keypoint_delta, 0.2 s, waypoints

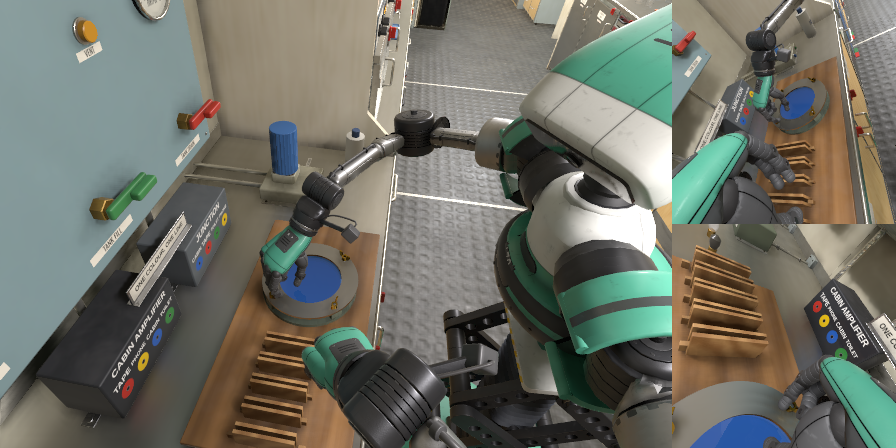R -77 659 519, -1 100 0, -75 0 -66, 18, tips 15 21 124, 16 66 124, 6 43 74, -10 40 66, -21 39 59. L 36 501 237, 0 100 0, 34 0 -94, 25, tips 15 -27 124, 23 -67 126, 6 -68 125, -10 -40 66, -22 -39 59. Base. Camera 722, 3 68 74, 100 -4 0

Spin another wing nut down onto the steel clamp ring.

R487500494503501503496501497t500499500i500503500m500501500r500500500l500500500 L499500500499501504502501495t500500500i500500500m500500500r500499499l500500500 B500500500
